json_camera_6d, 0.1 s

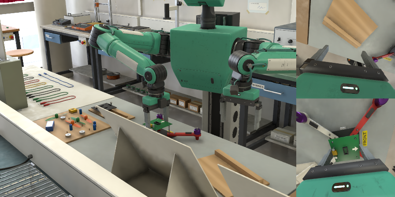R 37 100 1529, 4 94 33, 76 -24 60, 87. L 313 80 1270, 4 94 33, -79 -17 58, 110. Base. Camera 680, -4 -94 -33
{"right": {"position": [0.037, 0.100, 1.529], "rotation": [-0.647, -0.232, 0.727, 0.762, -0.244, 0.600], "gripper": 0.087}, "left": {"position": [0.313, 0.080, 1.270], "rotation": [-0.608, 0.285, -0.741, -0.793, -0.172, 0.585], "gripper": 0.110}, "base": [0.000, 0.000, 0.000]}

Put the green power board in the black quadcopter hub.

{"right": {"position": [0.036, 0.102, 1.531], "rotation": [-0.646, -0.232, 0.727, 0.762, -0.244, 0.600], "gripper": 0.077}, "left": {"position": [0.313, 0.080, 1.270], "rotation": [-0.608, 0.285, -0.741, -0.793, -0.171, 0.585], "gripper": 0.110}, "base": [0.000, 0.000, 0.000]}
